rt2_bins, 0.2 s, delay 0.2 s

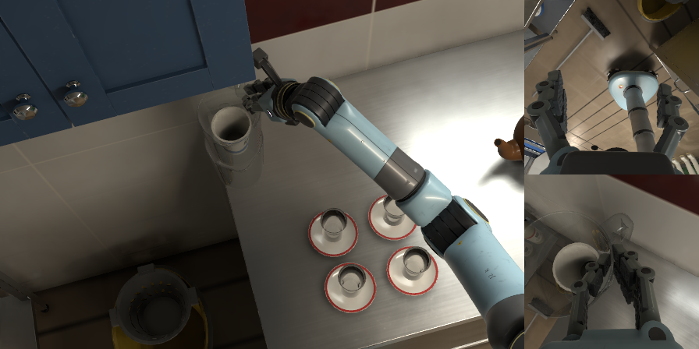R 656 -504 243, 70 -12 -71, -21 -98 -4, 3. L 614 241 181, 0 0 -100, 0 -100 0, 104. Camera 218 28 1457, 25 -31 -92, -86 -51 -7

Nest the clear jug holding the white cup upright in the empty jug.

0 128 128 116 128 128 128 255 128 128 128 128 128 128 0
